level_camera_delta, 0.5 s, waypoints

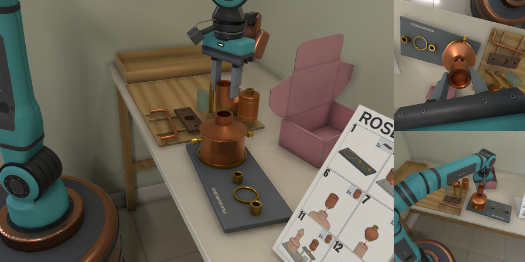R 70 335 786, -1 100 0, -71 0 70, 43. Camera 531, 1 49 87, 100 -2 0

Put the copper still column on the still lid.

R500502499499501499490
